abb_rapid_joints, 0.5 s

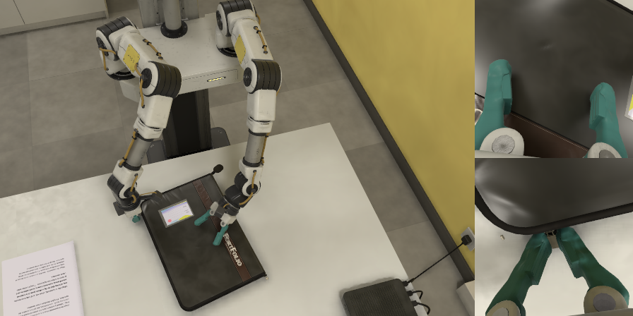R joints -23 72 -39 101 -104 -39 17, 439 -259 765, 1 0 -100, 98 18 1, 6. L joints 1 80 18 74 -88 -32 -150, 566 -54 788, 36 -74 -57, -90 -44 0, 72. Torso joints 691. Camera 1139 -139 2056, -53 16 -83, 28 96 1
T_ROB_R: MoveAbsJ [-22.9,72.3,-39.3,100.7,-104.1,-38.6,16.9], vmax, fine, tool0;
T_ROB_R: g_MoveTo 6.1;
T_ROB_L: MoveAbsJ [1.2,80.4,17.6,74.4,-88.5,-31.7,-150.5], vmax, fine, tool0;
T_ROB_L: g_MoveTo 72.0;
Set_torso [690.7];

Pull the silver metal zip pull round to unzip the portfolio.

T_ROB_R: MoveAbsJ [-23.7,70.0,-38.1,108.0,-99.0,-36.1,23.4], vmax, fine, tool0;
T_ROB_R: g_MoveTo 3.9;
T_ROB_L: MoveAbsJ [0.9,81.1,17.4,73.6,-88.6,-31.3,-150.1], vmax, fine, tool0;
